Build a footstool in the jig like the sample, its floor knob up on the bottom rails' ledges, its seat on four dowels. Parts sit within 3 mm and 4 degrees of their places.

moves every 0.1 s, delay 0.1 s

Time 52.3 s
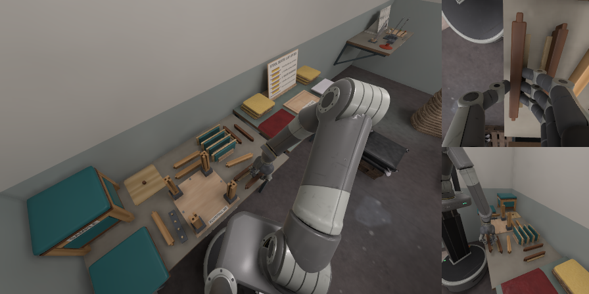C554 R561712354501600501436500577016t500480675i530519677m500519677r470519677e575550313 E519555

R500441499
R498442498
R491443494
R483446489m500486495r500486495
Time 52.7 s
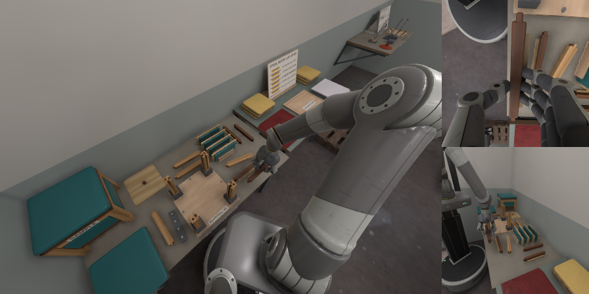C554 R559683352501600501436500576016t500480675i530519677m500519677r470519677e574536294 E519555

R473454481
R465463474
R458473470
R454482468
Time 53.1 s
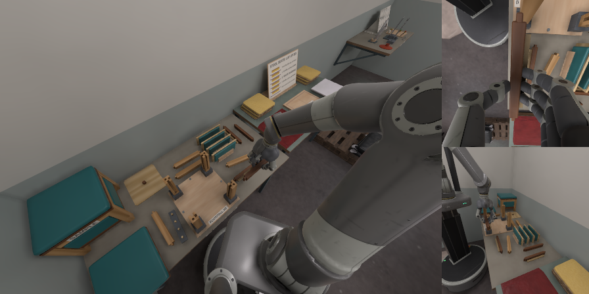C554 R548668344501600501436500576016t500480675i530519677m500519677r470519677e561525276 E519555

R453489467
R452493466
R452496465
R451498465
